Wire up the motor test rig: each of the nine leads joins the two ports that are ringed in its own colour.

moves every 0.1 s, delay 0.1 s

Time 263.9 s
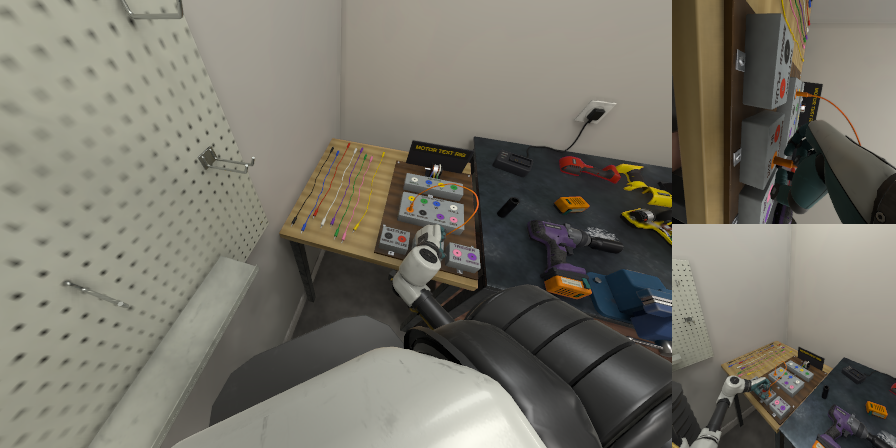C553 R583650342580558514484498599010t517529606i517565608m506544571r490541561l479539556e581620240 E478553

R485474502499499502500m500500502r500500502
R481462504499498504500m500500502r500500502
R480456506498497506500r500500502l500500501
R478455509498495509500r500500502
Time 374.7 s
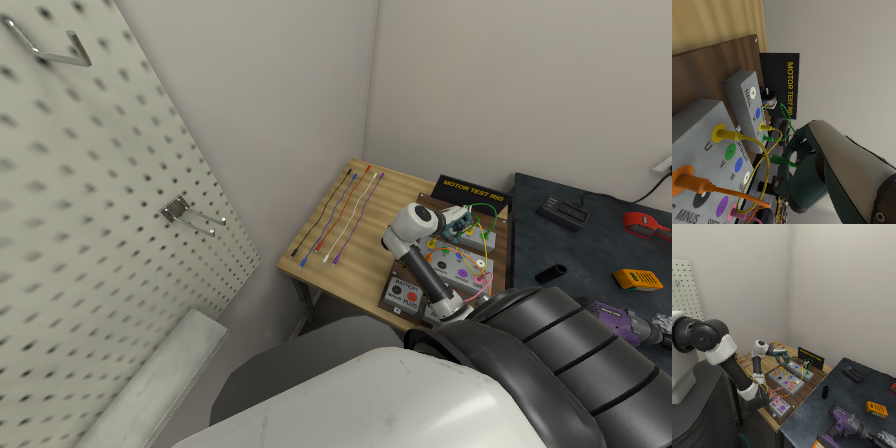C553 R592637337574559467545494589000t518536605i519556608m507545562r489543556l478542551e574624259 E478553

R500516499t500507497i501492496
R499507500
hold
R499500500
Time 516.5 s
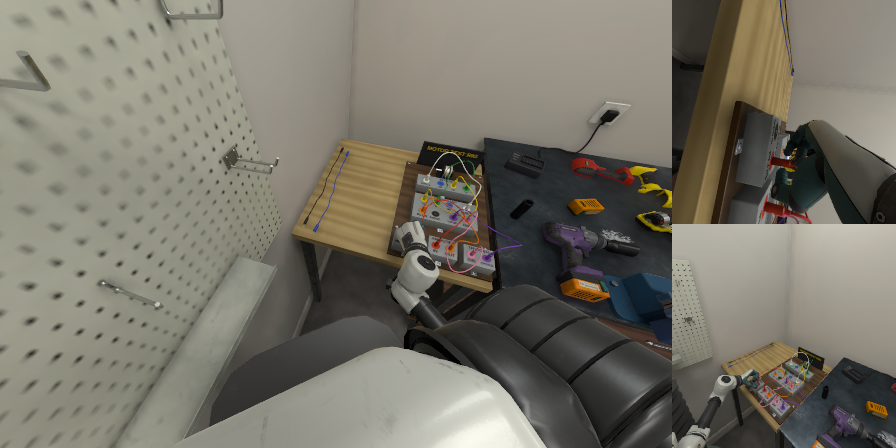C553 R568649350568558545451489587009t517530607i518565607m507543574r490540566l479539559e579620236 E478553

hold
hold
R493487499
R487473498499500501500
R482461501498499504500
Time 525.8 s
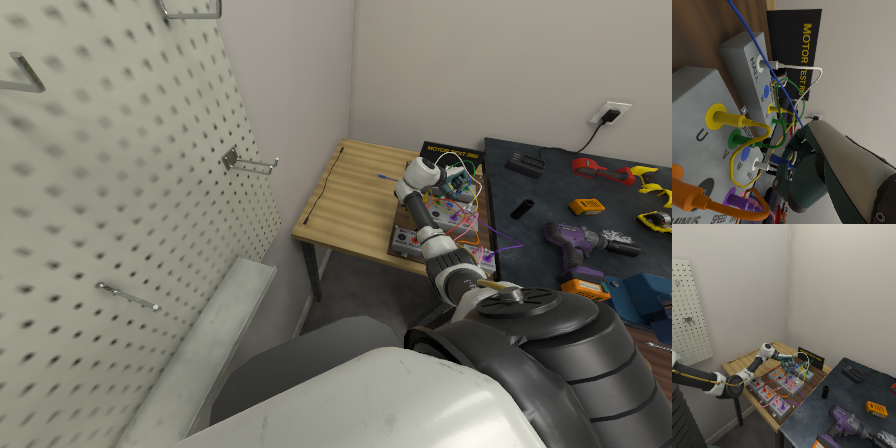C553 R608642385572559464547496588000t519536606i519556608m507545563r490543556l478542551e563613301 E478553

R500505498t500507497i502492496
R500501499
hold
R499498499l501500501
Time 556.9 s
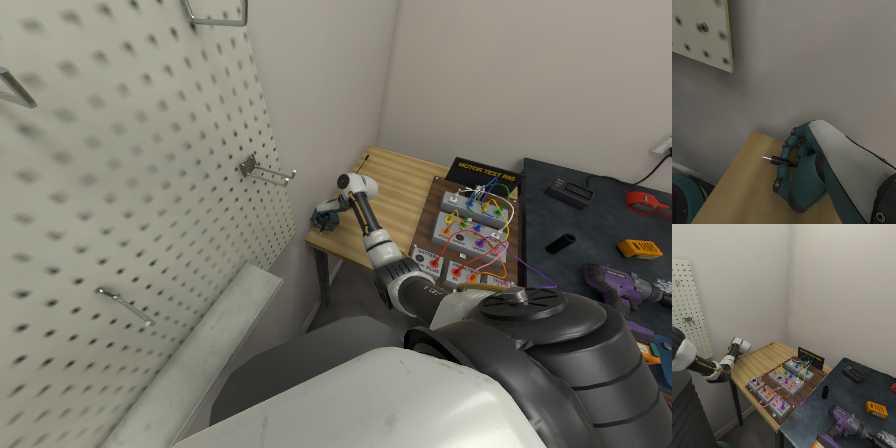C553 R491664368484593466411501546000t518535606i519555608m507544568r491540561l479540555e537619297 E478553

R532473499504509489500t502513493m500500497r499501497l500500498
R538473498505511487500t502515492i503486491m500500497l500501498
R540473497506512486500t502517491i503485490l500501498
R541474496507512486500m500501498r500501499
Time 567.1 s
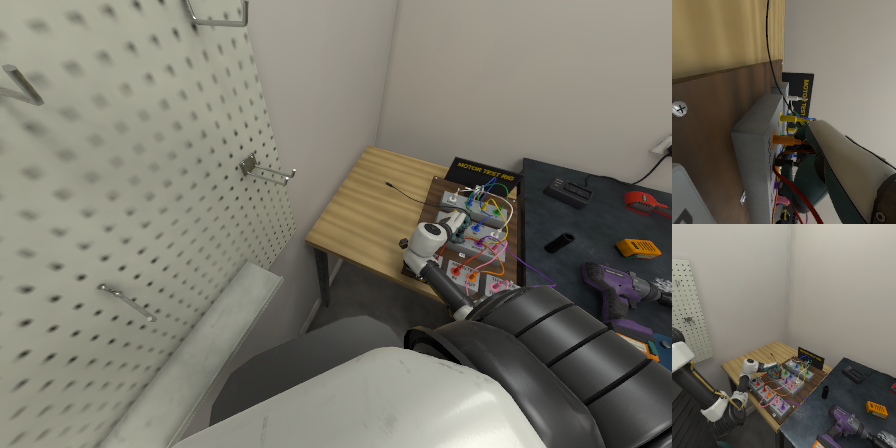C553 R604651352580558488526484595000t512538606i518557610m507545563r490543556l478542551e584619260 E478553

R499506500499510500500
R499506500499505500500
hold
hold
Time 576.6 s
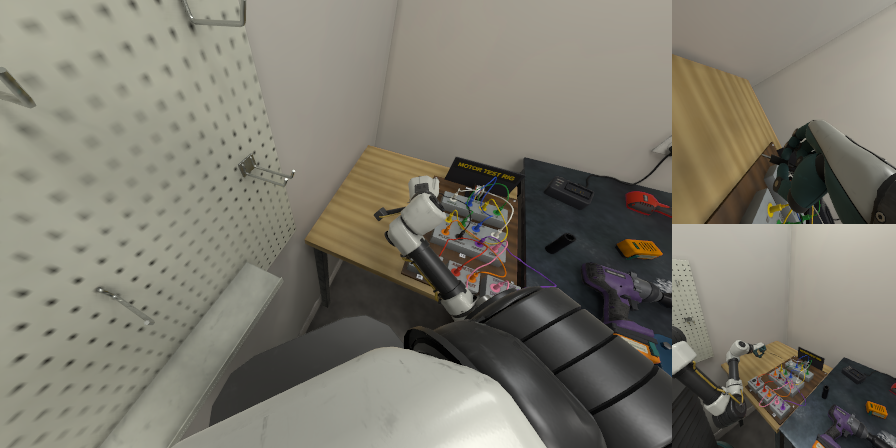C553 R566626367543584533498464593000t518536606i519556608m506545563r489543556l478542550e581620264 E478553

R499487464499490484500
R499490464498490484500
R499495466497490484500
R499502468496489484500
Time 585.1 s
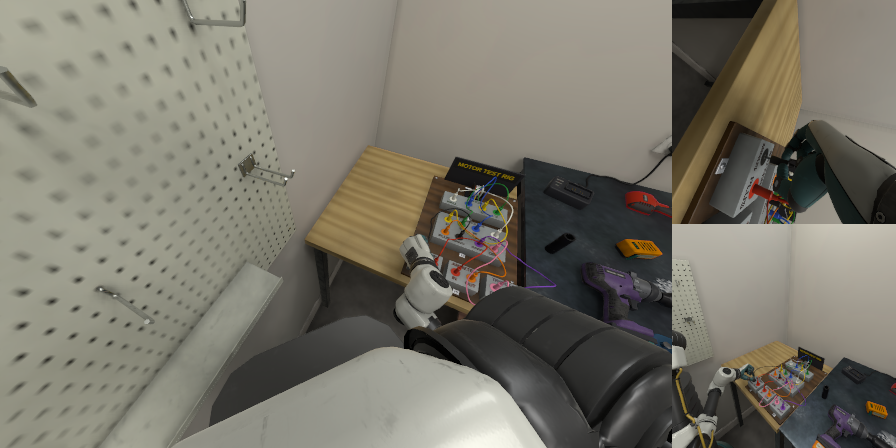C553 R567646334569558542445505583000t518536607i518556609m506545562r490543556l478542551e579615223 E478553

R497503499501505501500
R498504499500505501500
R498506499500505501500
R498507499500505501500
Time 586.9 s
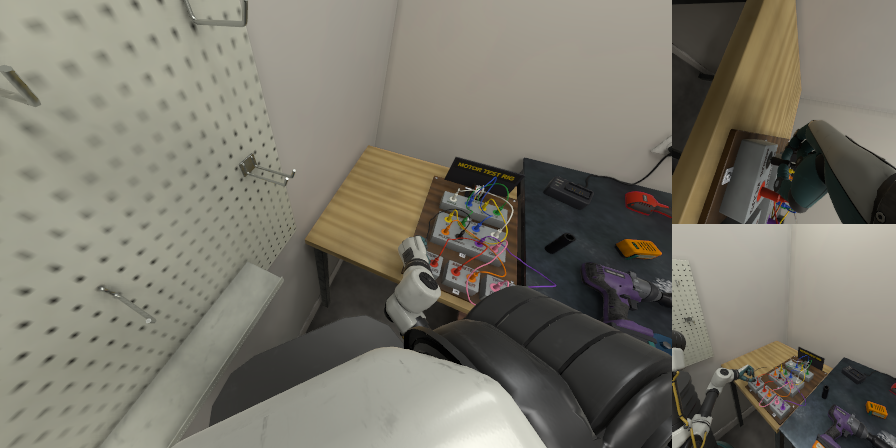C553 R567649334572558537454500589000t517536607i518556609m506545563r490543556l478542551e573618223 E478553

R501510498501487501500
R501509499500486501500t505524482i506476481
R501506499499488500500
R500506499499493500500
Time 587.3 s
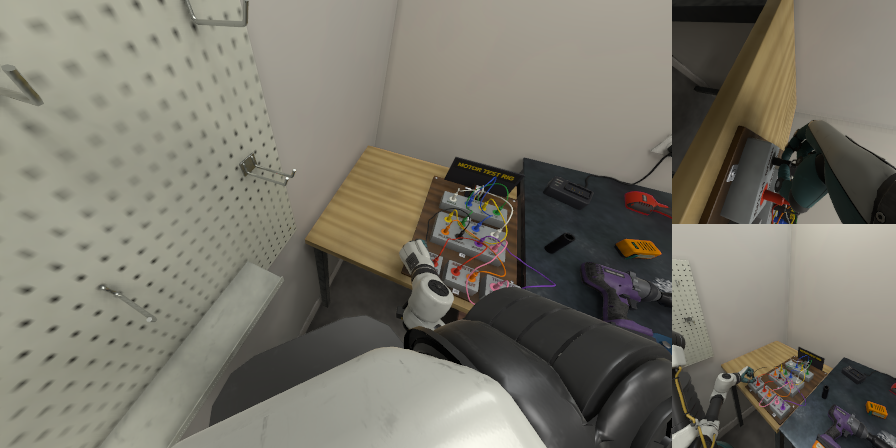C553 R567650335563558552438497578000t516536606i518556609m506545563r490543556l478542551e591607224 E478553

hold
hold
hold
hold
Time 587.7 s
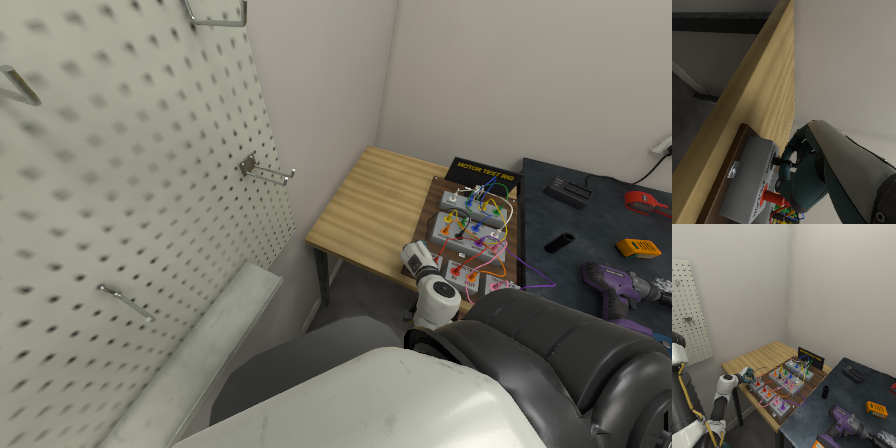C553 R566650335560558555435497576000t516537606i518557609m506545563r490543556l478542551e593606225 E478553

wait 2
R500503500t503513492i503486491
R500500500t501500500i500499500
R500499500t500498500i500502500
Rt500495501i500504500
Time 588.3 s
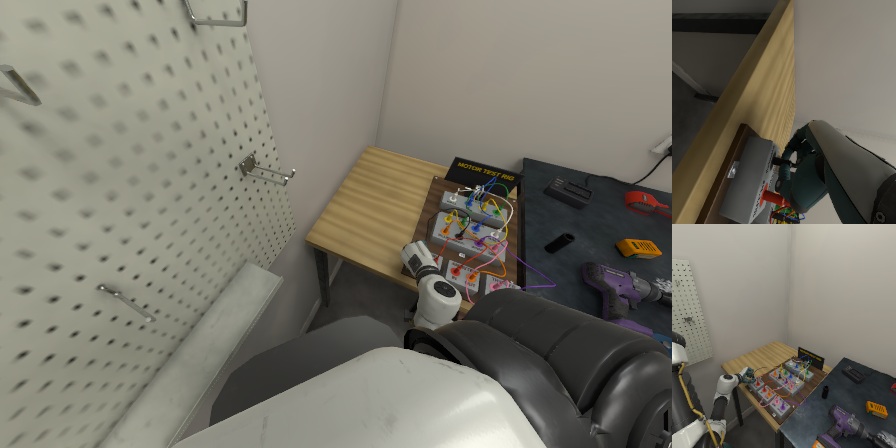C553 R567650334560558554435497576000t516536606i518557609m506545563r490543556l478542551e593605224 E478553

Rt500491500i499510499m500499503r500499502l500499501
Rt501493500i499509498m500499506r500500504l500499504
Rt501498500i499505499r500499504l500499503
Rt501501500i500500499m500500506l501499505
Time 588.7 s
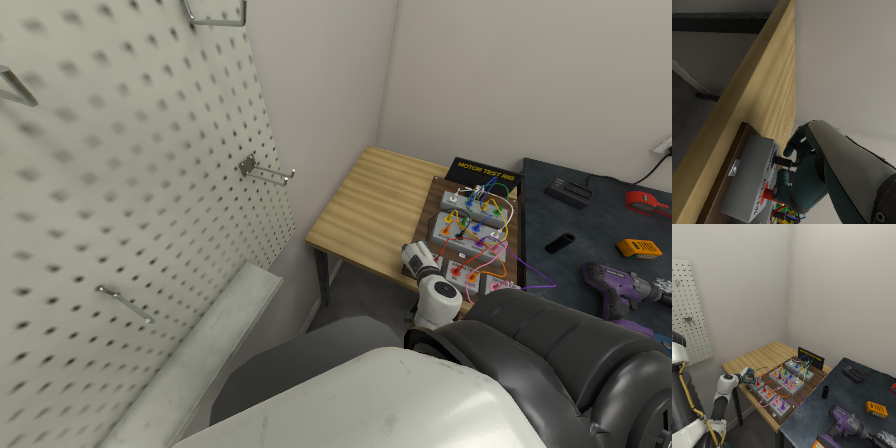C553 R567650334561558554435497576011t516528606i518565608m506544566r490542558l478541553e593605224 E478553

R497496500t501501500i500498500m500500505r500497504l500500503
R494484499501501500500m500499505r500498504l500500503
R492469498502502500500m500500502l500500502
R495456503504506500500m500500502r500500502
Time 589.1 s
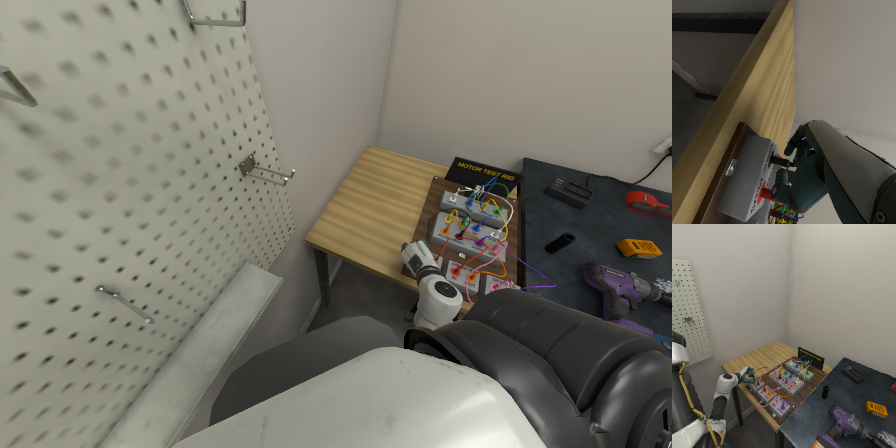C553 R566646334561558554435496576010t517529606i517565608m506544573r490540564l478540558e593605223 E478553

R501450511505509500500r500500502
R507452522506512499500l501500501
R510461527505512499500
R507476520504509500500l501499501
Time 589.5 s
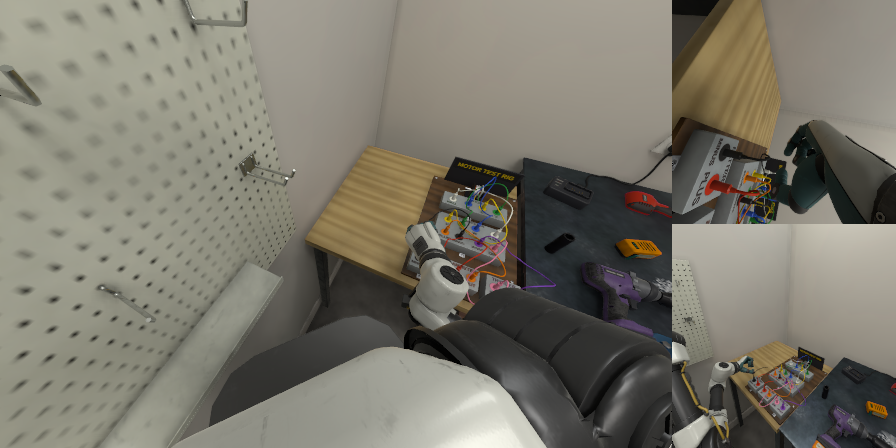C553 R568627339568554550446491584010t517529606i517565608m506544574r490540566l478540559e596607235 E478553

hold
hold
R498499499500500499500
R498499500
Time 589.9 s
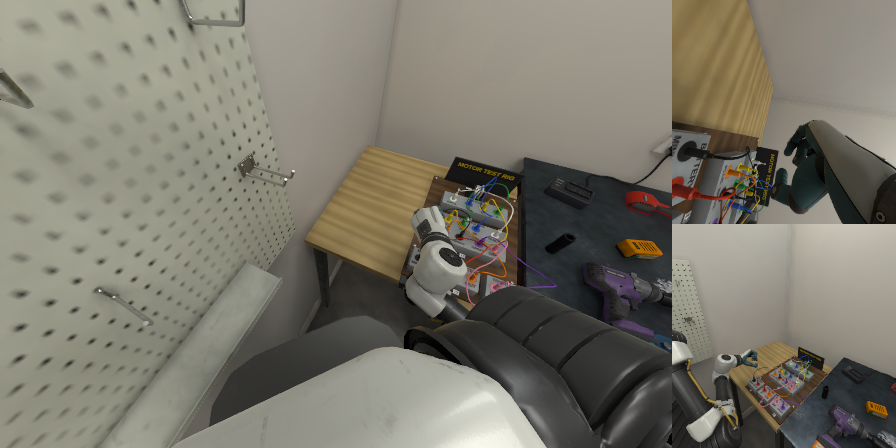C553 R570623342571553547451489586010t517529606i517565608m506544574r490540566l479539560e596608237 E478553

hold
B501499499
B505495489
B511488472
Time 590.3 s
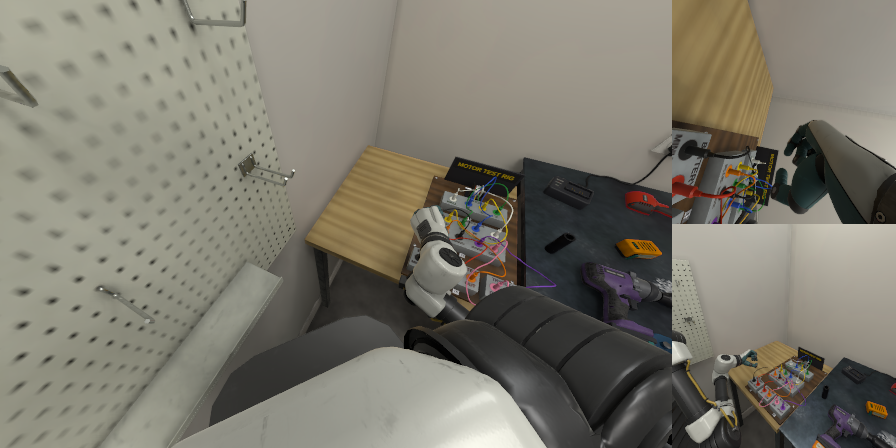C553 R570623342571553547451489586010t517529606i517565608m506544574r490540566l479539560e596608238 E478553

B517482458
B518480455
B514485465
B507493482
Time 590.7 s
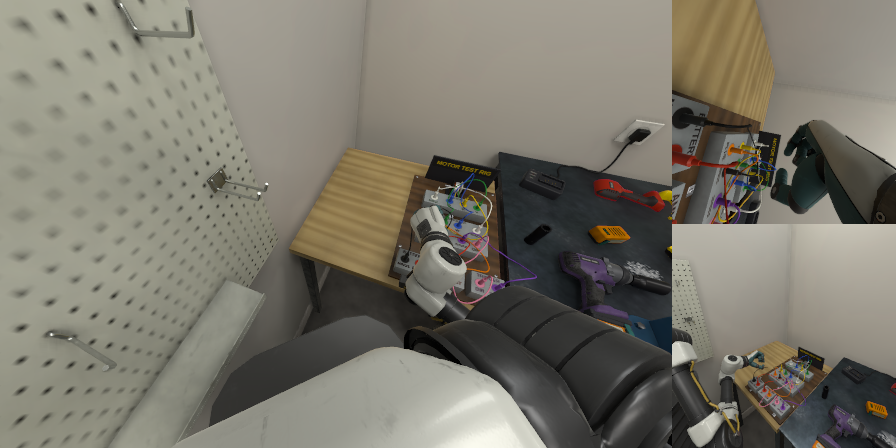C553 R570623343571553547451489586010t517529606i517565608m506544574r490540566l479539560e597608237 E478553

hold
hold
hold
hold
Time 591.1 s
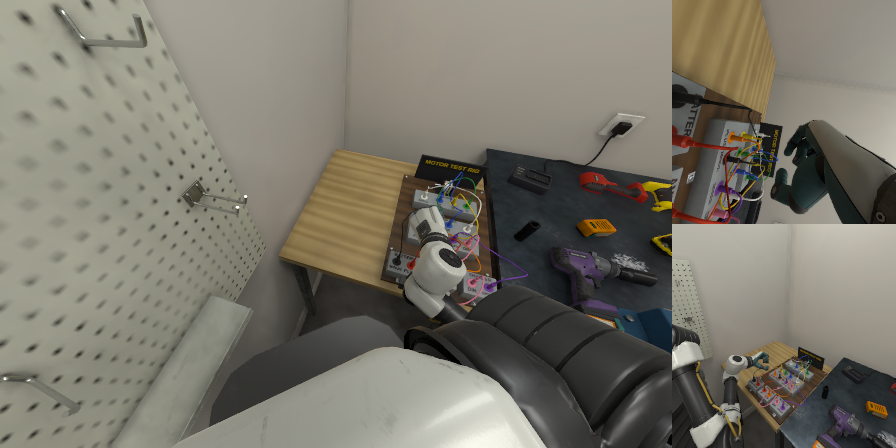C553 R570622342571552547451489586010t517529606i517565608m506544574r490540566l479539560e595609237 E478553

hold
hold
hold
hold
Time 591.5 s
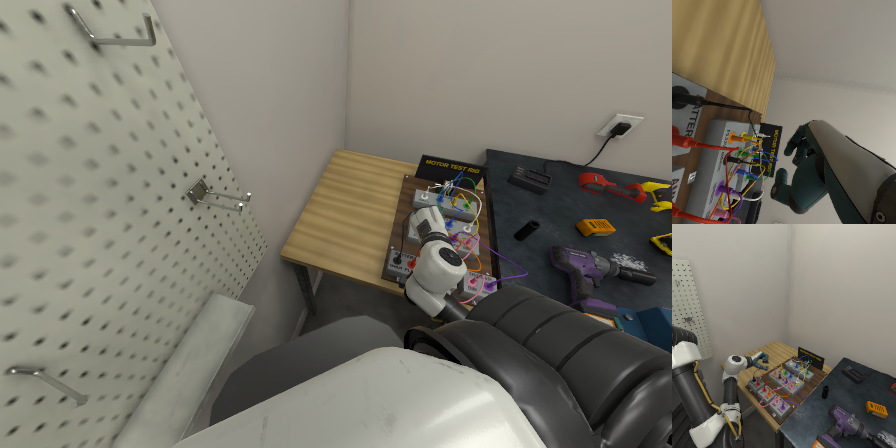C553 R570623342571553547451489586010t517529606i517565608m506544574r490540566l479539560e596608237 E478553

hold
hold
R505507513500504501500
R513516525500508502500
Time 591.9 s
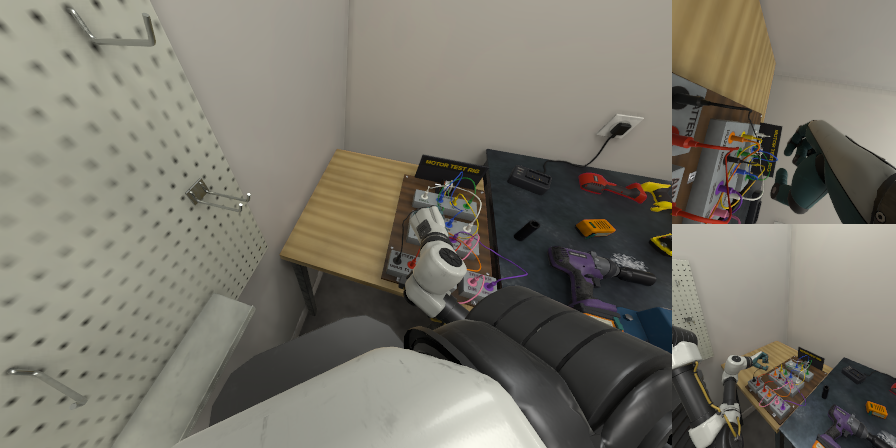C553 R570623342571553547451489586010t517529606i517565608m506544574r490540566l479539560e596608237 E478553

R515525527500508503500
R514532521499507503500
R512536514499505503500
R511535510499503503500
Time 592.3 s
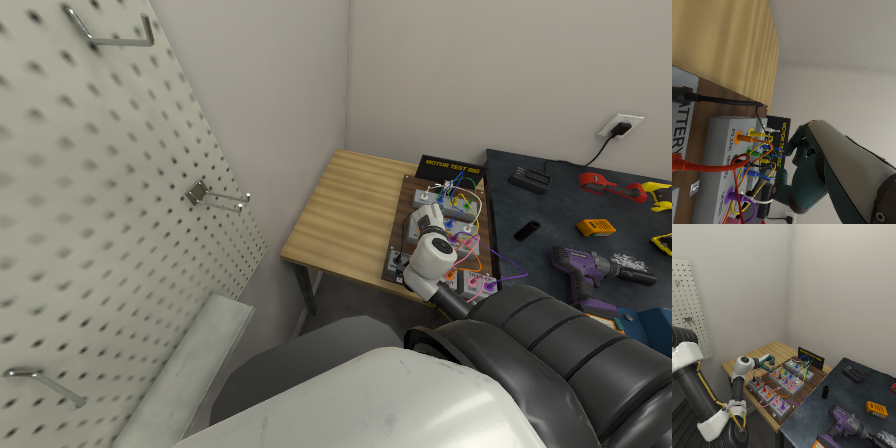C553 R577635352574556538462488592010t517529606i517565608m506544574r490540566l479539560e592613244 E478553

R509528506
R508522504
R504514502499500500500
R501506501i500498499
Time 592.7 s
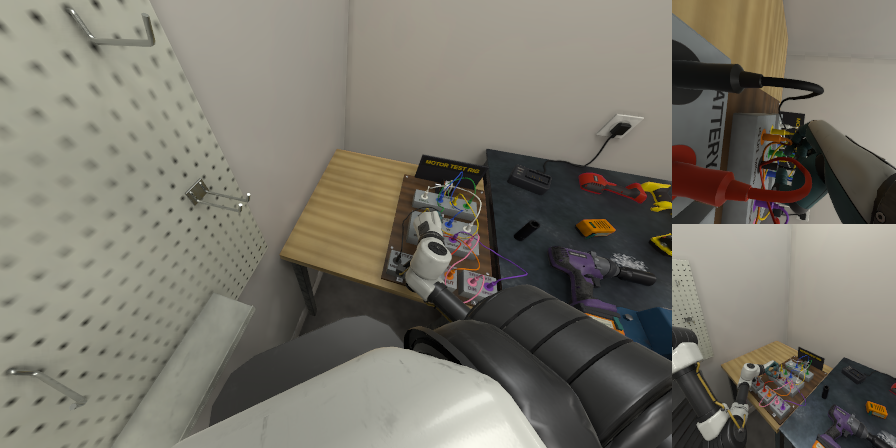C553 R581646354573558537464487592010t517529606i517566608m506544574r490540566l479539560e591613245 E478553

R499501500
R499500500
hold
Ri500499500
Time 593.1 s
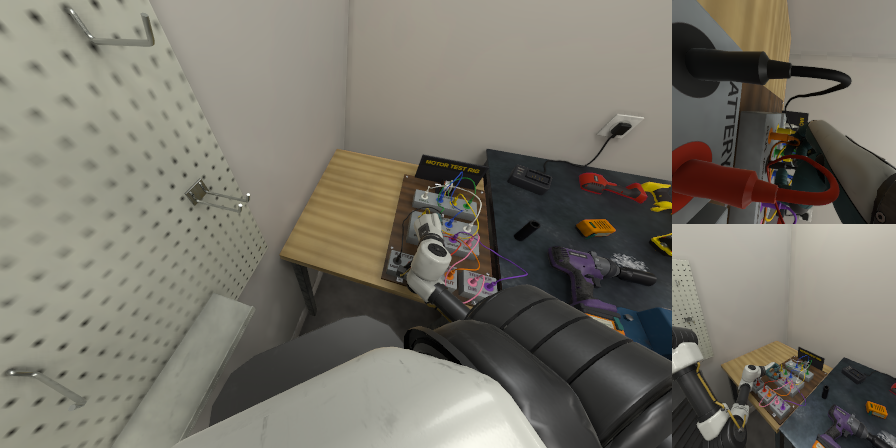C553 R582648354573558536464488593010t517529606i518565608m506544574r490540566l479539560e591614245 E478553

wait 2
R501500502
R505501503
R507502503
R506502503
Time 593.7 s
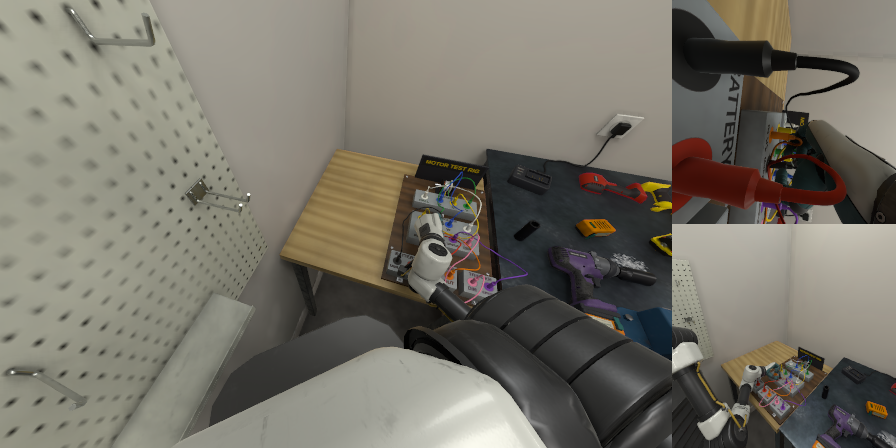C553 R583648355573558536464488592010t517529606i518564608m506544574r490540566l479539560e592613245 E478553

R503501502i500501500
R500500501
hold
hold
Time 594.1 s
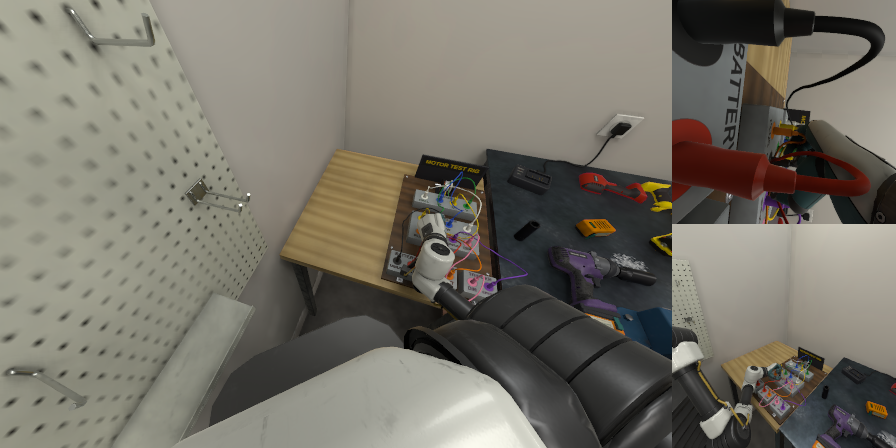C553 R585649356573558536464488592010t517529606i518565608m506544574r490540566l479539560e594611246 E478553

Rt500505500i500495500
hold
Ri501495500
Ri501495500
Rt500497500i501495500
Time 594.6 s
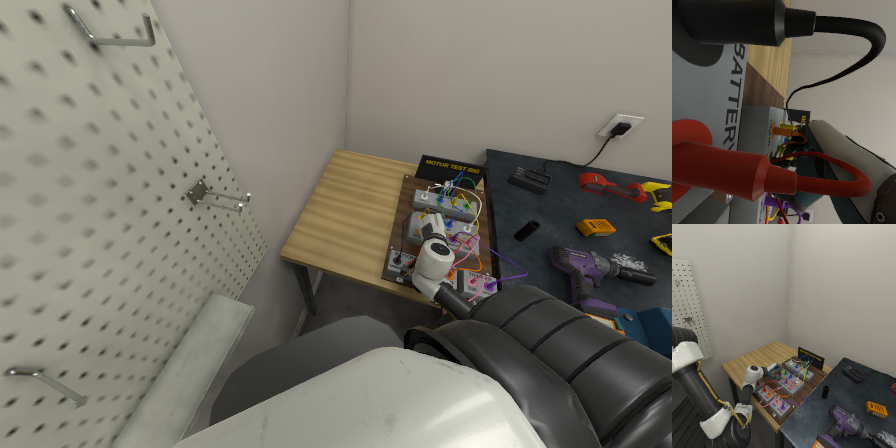C553 R585649356573558536464488592004t517533607i518560608m506544574r490540566l479539560e594611246 E478553

Ri500495500
Rt500499500i500499500
Rt501510496i502491495m500500499r500501498l500500499
Rt502520490i504483488m500500497r500500497l500500497
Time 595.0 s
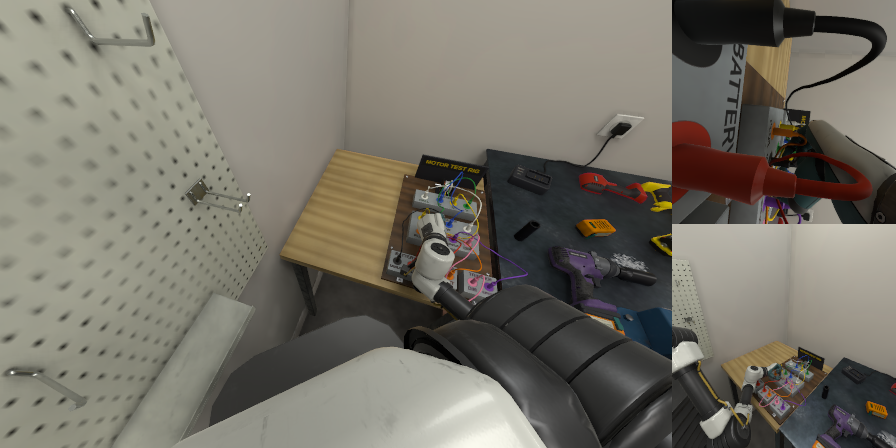C553 R585649356573558536464488593004t517531606i519557608m506544574r490540566l479539560e594611246 E478553

Rt504525484i505478482r500500497l501500497
Rt503525484m500500497r500500497
Ri505479484m500500497r500500497l501501497
Rt504524484i505478484m500500497r500500497
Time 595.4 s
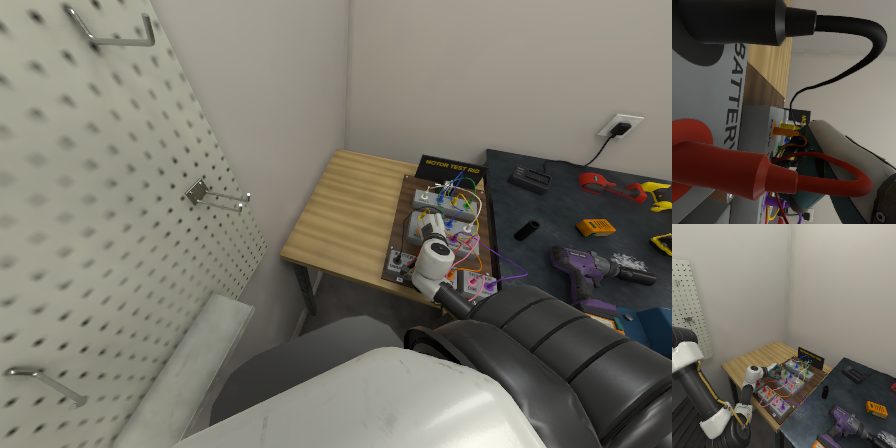C553 R585649355573558536464488593000t517535606i519555607m506544570r490540562l479539556e594611246 E478553

Rt503521487i504480487m500500497r500500497l500500498
Rt503520487i504481487m500500497r500501497l500500498
Rt504523485i505479485m500500497l500500498
Rt504525482i505477482m500500497r500501498l500501498
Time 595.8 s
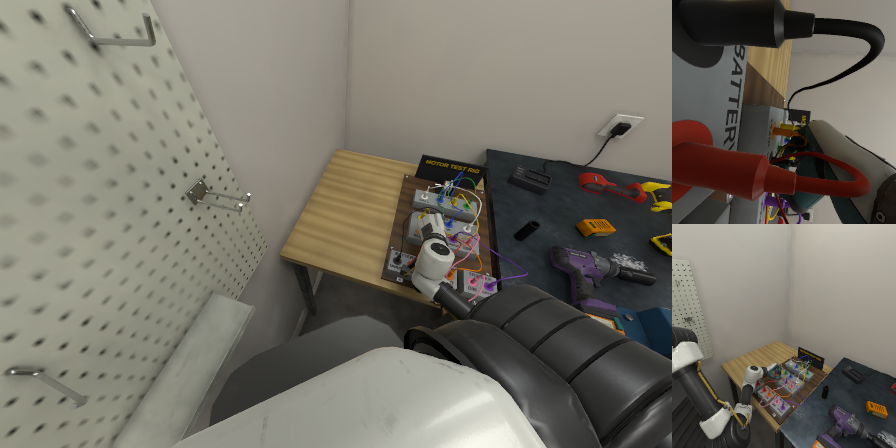C553 R585649355573558536464488593000t517535606i519555608m506544566r490540558l479540553e594611246 E478553

R499498501500498500500t504524483i505477483m500500497r500501498
R499496501500495500500t504524484i505478484m500501498l500501499
R499495501501492500500t504523484r500501499l500501499
R499494501501490500500r499501499
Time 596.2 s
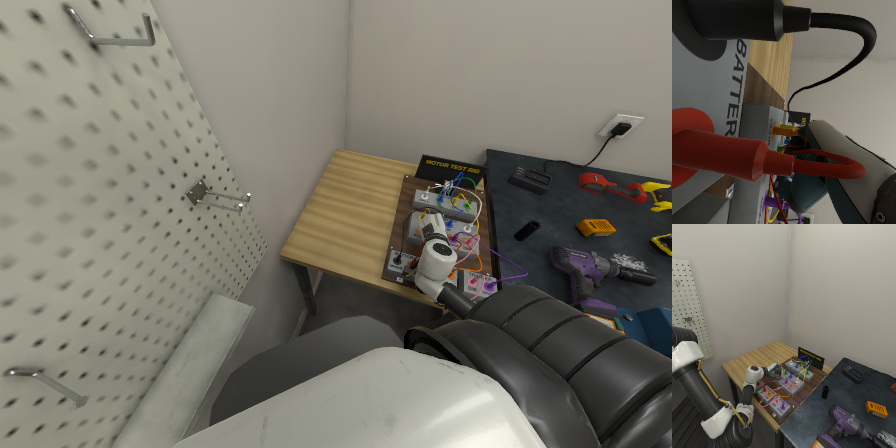C553 R585649355571558540459488590000t518535607i519555608m506545563r490541557l478541551e598608246 E478553

R499493501501495500500i505479484
R499492501501505500500r499501499
R498492501501509500500t502523485i505479485
R498493501501506500500
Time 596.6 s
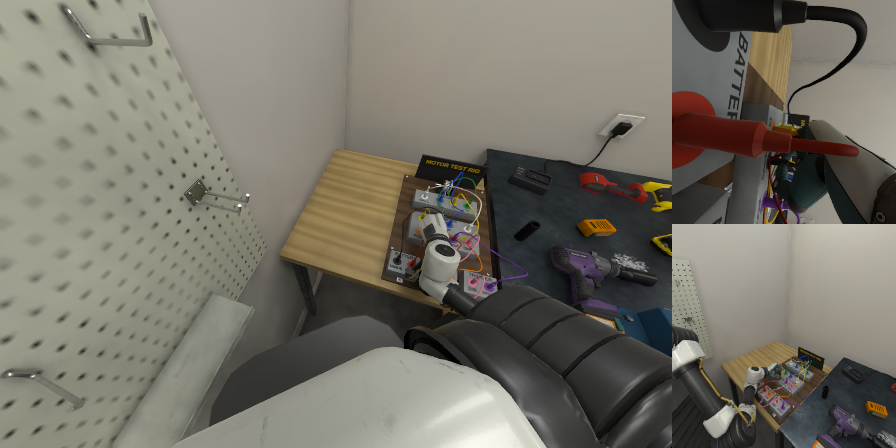C553 R585648355572558538461489592000t519535607i519555608m506545563r489542556l478541551e597609246 E478553

R498493501501503500500
hold
hold
hold
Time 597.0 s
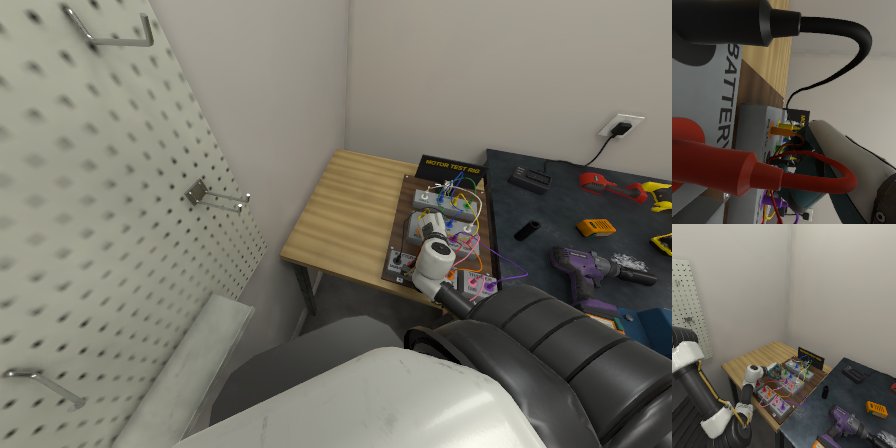C553 R585648355573558536464488593000t519535607i519554608m506545563r489543556l478541551e595611246 E478553

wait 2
R499494501500504500500
R499493501500508500500
R499493502501509500500
R499492502501507500500
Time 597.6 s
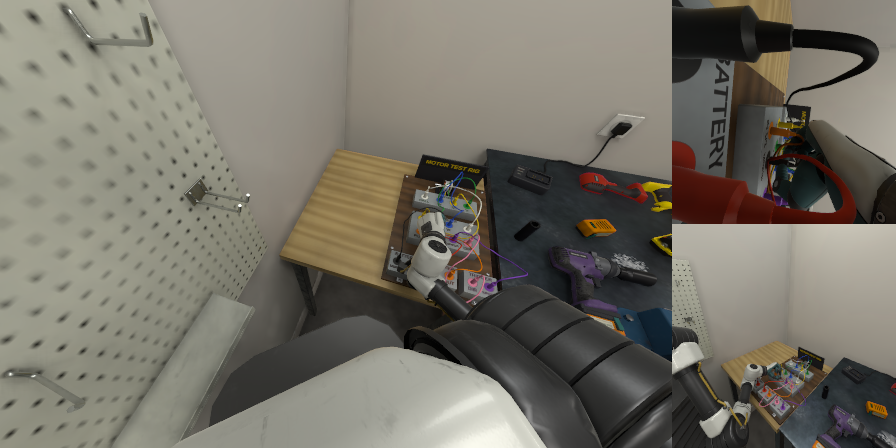C553 R585648355576558529472489595000t519535607i519554608m506545563r489543556l478541551e589615246 E478553

R499490501501497500500
R499489501501488500500
R499489501501483500500
R499488501501485500500
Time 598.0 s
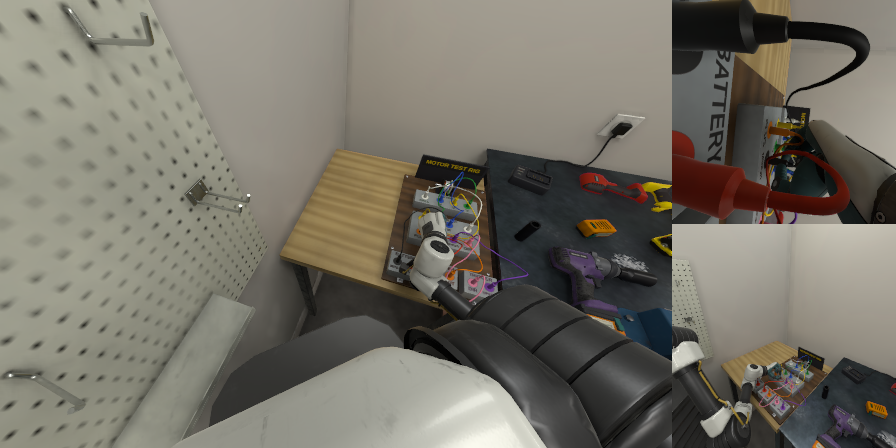C553 R585647355573558535465489593000t520535607i519554608m506545563r489543556l478541551e593612246 E478553

R498487501501493500500
R498487501501502500500
R497486501502506500500
R497485501502506500500t499525483i505479484r500501500
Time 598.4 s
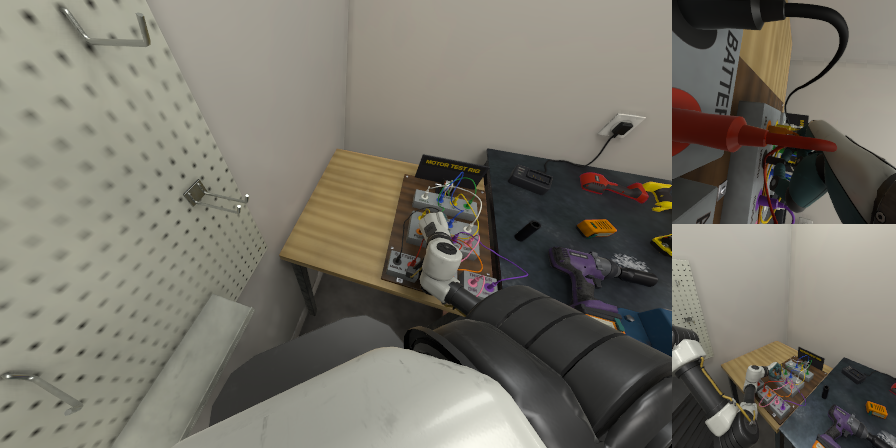C553 R585646355572558538460489591000t522534608i519554608m506545563r489543556l478541551e599607246 E478553

R498486501501504501500
hold
Rt501520486i504482486
R495494500501500500500
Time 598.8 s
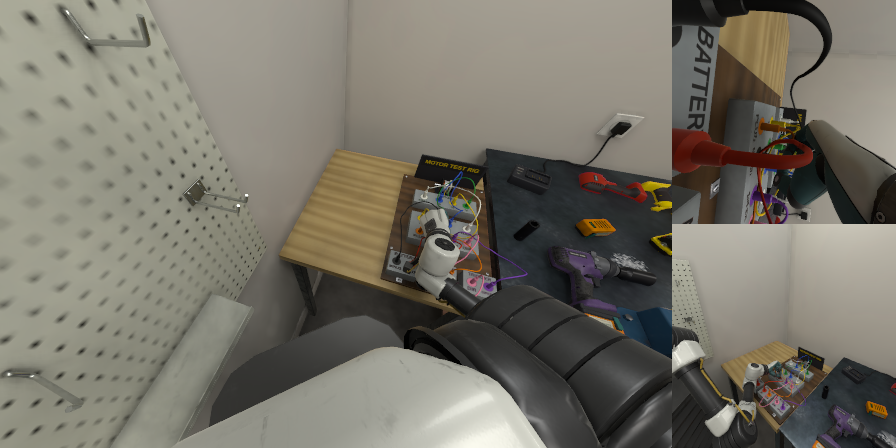C553 R585644355573558536464489593000t520541606i520549606m506545563r490543556l478541551e598607248 E478553

hold
Rt501521485i504481485
hold
hold
